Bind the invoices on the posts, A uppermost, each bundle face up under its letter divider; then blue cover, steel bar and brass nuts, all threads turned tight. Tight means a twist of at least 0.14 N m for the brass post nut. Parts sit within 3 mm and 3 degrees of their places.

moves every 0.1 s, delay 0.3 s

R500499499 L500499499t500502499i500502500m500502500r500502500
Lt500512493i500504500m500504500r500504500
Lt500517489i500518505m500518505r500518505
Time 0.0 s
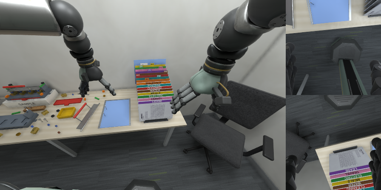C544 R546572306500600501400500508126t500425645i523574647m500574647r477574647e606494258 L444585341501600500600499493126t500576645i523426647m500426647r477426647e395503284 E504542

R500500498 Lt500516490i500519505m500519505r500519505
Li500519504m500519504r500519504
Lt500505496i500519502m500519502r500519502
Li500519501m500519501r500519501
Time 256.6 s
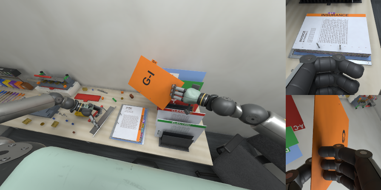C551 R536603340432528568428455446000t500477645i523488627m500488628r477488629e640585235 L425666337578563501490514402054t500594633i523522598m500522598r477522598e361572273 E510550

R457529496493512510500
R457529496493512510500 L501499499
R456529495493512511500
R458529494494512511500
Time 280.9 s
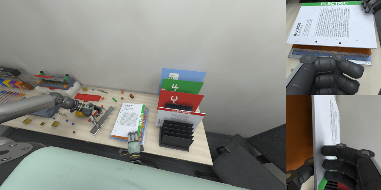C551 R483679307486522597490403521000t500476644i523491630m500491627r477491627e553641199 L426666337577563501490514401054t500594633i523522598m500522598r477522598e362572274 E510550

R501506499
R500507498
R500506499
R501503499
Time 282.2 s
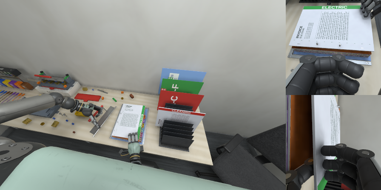C551 R483684307487522597490403521000t500476644i523491629m500491627r477490627e551641199 L426666337577563501490514401054t500594633i523522598m500522598r477522598e362572274 E510550

hold
hold
hold
R501500499500500500500t500523490i500497497m500497499r500497499
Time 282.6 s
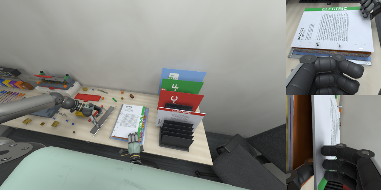C551 R483685307487524596490403523000t500476644i523491629m500491627r477491627e551641199 L426666337577563501490514401054t500594633i523522598m500522598r477522598e362572274 E510550

Rt500508498i500499499m500499500r500499500
Rt500499500i500499500m500499500r500500499
Ri500501500m500500499r500501500
R500500495t500499500m500501500
R499500490
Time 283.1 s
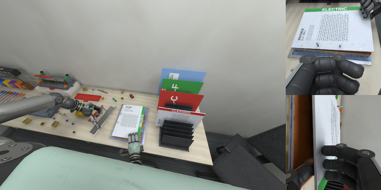C551 R483685307487525596490404524000t500476644i523491630m500491628r477491628e551641199 L426666337577563501490514401054t500594633i523522598m500522598r477522598e362572274 E510550

R498499482t500498500i500511507m500511508r500511508
R498497476t500498500i500512508m500512509r500512509
R503495473502498499500t500498500e511497488
R512493475503496496500e523498490
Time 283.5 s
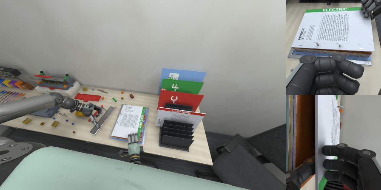C551 R482685306487525596490403524000t500474645i523492630m500492627r477492627e551641198 L426666337577563501490514401054t500594633i523522598m500522598r477522598e362572273 E510550

R525490478504493492500i500501501e540497491 L503498499
R537487481505491489500i500504502m500505502r500505502 L506497498
R543486482506489487500t500501500i500512506m500512507r500512507 L514492495501499499500
R545485483507488487500t500502500i500515507m500515508r500515508 L524487492502497497500
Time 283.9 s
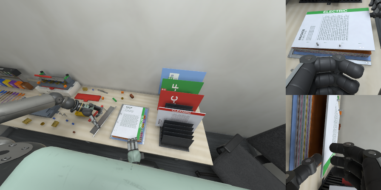C551 R484683295484523596486403521015t500470645i523504638m500503636r477503636e557639193 L426666337578563501490514401054t500594633i523522598m500522598r477522598e362572274 E510550

R546485484507488487500t500503500i500514506m500513507r500514507 L534481489503495496500
R548487486507489487500t500503500i500509503m500509504r500509504 L542478488503494495500
R551489488506489487500i500506502m500506502r500506502 L544479494503494494500
R552490490506489487500 L542483503503495495500
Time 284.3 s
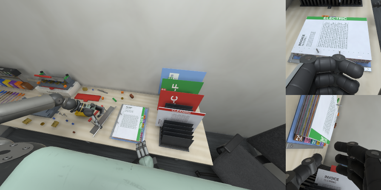C551 R501677287473520594466407510025t500471645i523513643m500513642r477513642e583634190 L432663335579562504493515401054t500594633i523522598m500522598r477522598e361570272 E510550

R553490491507489487500e556459514 L539489517502496496500
R553490491507489488500t500501500 L537495529502496496500
R553491491506489488500 L535498537502497496500
R553490491506489487500m500501500 L535499539502497497500e518527527
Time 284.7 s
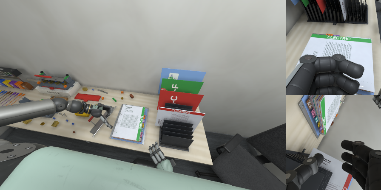C551 R522672282461518590447415494031t500473645i523523646m500522646r477522646e611620193 L450654334582555513502520402054t500594633i523522598m500522598r477522598e359568270 E510550

R553490491506489488500 L534499539502496498500e521525529
R553490490506489488500 L534498539502496497500e523524528
R553490490506489487500 L534498539502497497500
R552490491507489487500 L535499539502497497500
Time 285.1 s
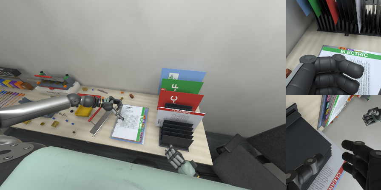C551 R545668278449519584434429476031t500474645i523523647m500523646r477523646e631599199 L466653349585550518508522403054t500594633i523522598m500522598r477522598e366580280 E510550

R552492494507489487500 L534499539502496497500
R552494499506488487500 L533499539502496497500
R552496505506488487500 L533499538503496498500
R552497509507489487500 L534498539503496498500
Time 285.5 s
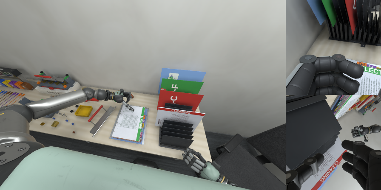C551 R568664274439523576427445459032t500474645i523523647m500524646r477523646e641577205 L481653367586546523513524404054t500594633i523522598m500522598r477522598e377591292 E510550

R552498510507489487500 L534498539502496497500e539509526
R551497512506489487500 L534499538502496497500
R543495519505490489500 L533499536502496497500
R535493526504492490500 L532500532502496497500
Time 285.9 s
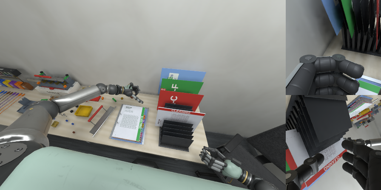C551 R591662275432529567427465441032t500474645i523523647m500524646r477523646e643564209 L496652384586541529520526405054t500594633i523522598m500522598r477522598e392598303 E510550

R523490536503494492500 L530503521502496497500
R514487544503495494500 L526505510502496497500
R509486549502496496500 L518506502502497498500
R507486550501497496500 L511504498501498498500
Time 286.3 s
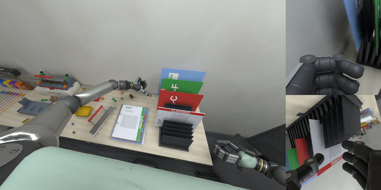C551 R611660283428536559433482428032t500474645i523523647m500524646r477523646e643560211 L511652401587536535526527407054t500594633i523522598m500522598r477522598e410602313 E510550

R507485550501498496500
R508485550502498496500
R507486548501497496500 L499499499
R506487545501497496500
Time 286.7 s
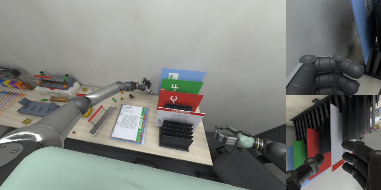C551 R616655304427539555436489424032t500474645i523523647m500524646r477523646e643565213 L520655403586532539531528409054t500594633i523522598m500522598r477522598e419605313 E510550

R505487543501497496500
R505487544501497496500
R505485547501498497500
R503485549500498497500
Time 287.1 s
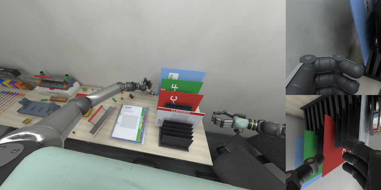C551 R620649326427542554439495421032t500474645i523523647m500524646r477523646e642578222 L521655403586532539531528409054t500594633i523522598m500522598r477522598e419606313 E510550

R500484550
R497483548
R496486539501500499500
R497489527
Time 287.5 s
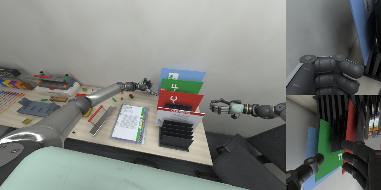C551 R623644346426544551442498418032t500474645i523523647m500524646r477523646e638582246 L521655403586532539531528409054t500594633i523522598m500522598r477522598e419606313 E510550

R498493514
R498496504 L499498498
hold
R498499498
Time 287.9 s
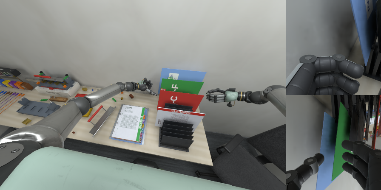C551 R622638364426544551443499418032t500474645i523523647m500524646r477523646e630577266 L521655403586532539531528409054t500594633i523522598m500522598r477522598e419606312 E510550

hold
hold
hold
R496499498 L498499499
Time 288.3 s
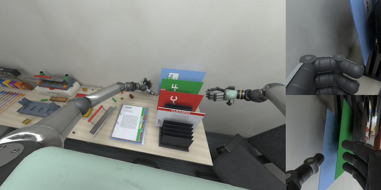C551 R622638365426544551443499418032t500474645i523523647m500524646r477523646e629577269 L521655403586532539531528409054t500594633i523522598m500522598r477522598e419606313 E510550

R495498497 L497499499
hold
R498498498500500499500
hold
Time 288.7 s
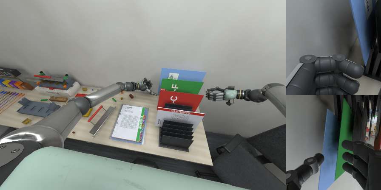C551 R621638365426544551443499418032t500474645i523523647m500524646r477523646e629577268 L521655403586532539531528409054t500594633i523522598m500522598r477522598e419606312 E510550

hold
Rt500483500i500492501m500492502r500492502
Ri500483494m500483494r500483494
Ri500483494m500483494r500483494 L499498499
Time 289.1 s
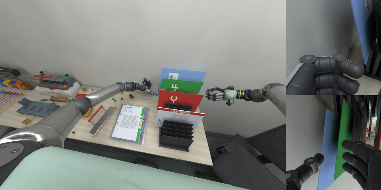C551 R621638365427545551443499418032t500474645i523523647m500524646r477523646e629577267 L520655403586532539531528409054t500594633i523522598m500522598r477522598e419606313 E510550

Ri500484493m500484493r500484493
Ri500485492m500485492r500485492
Ri500485491m500485491r500485491
Ri500487491m500487491r500488491
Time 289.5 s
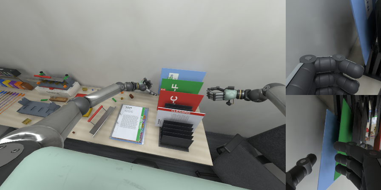C551 R621638365427545551443499418031t500460645i523508642m500508642r477507642e629577267 L520655403586532539531528409054t500594633i523522598m500522598r477522598e419606313 E510550

Ri500491492m500491492r500491492
Ri500494493m500494493r500494493
hold
hold
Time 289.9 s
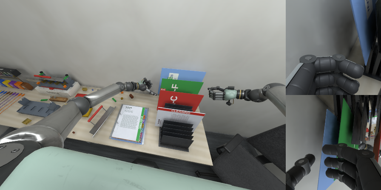C551 R621638365427545551443499418016t500458645i523491632m500491632r477491632e629577267 L520655403586532539531528409054t500594633i523522598m500522598r477522598e419606313 E510550

R494499499 L500498498501498500500
R491499500 L502498496502497501500
R487499501 L506498494503496501500
R483499501 L511496494503494500500
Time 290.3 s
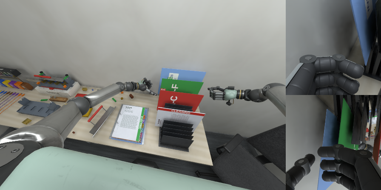C551 R621638365427545551443499418012t500458645i523487627m500487626r477487626e629577267 L520655403586532540531528409054t500594633i523522598m500522598r477522598e419606313 E510550

R482499501 L516497493503495500500e506506498
R483498501 L518497493502496500500e510504501
R484498501 L519497494502497500500
R485499501 L518498494501498500500
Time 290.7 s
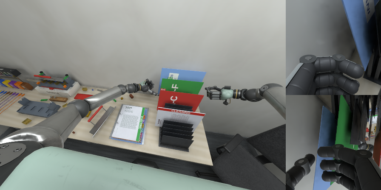C551 R616638366427545551443499418012t500458645i523487627m500487626r477487626e630579265 L524654401583531547538532413054t500594633i523522598m500522598r477522598e418608310 E510550

R488499500 L513499495501498500500
R492498500 L508499496
hold
R497498499
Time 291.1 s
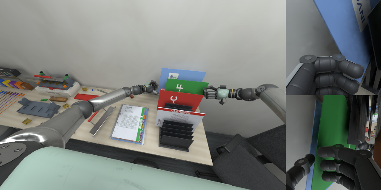C551 R610638368427545551443499418012t500458645i523487627m500487626r477487626e631582262 L532653399581530551541534415054t500594633i523522598m500522598r477522598e421610310 E510550

L499499499
hold
hold
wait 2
R499499498
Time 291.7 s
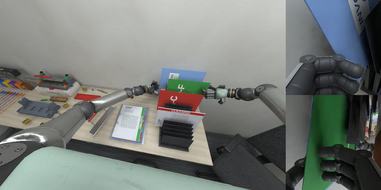C551 R609638368427545551443500418012t500458645i523487627m500487626r477487626e631582262 L534653399580530552542534416054t500594633i523522598m500522598r477522598e423611310 E510550

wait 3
Rt500519500
Rt500521500
Rt500526496
Rt500525494
Rt500527490
Rt500527488i500498498m500498499 Lt500500499
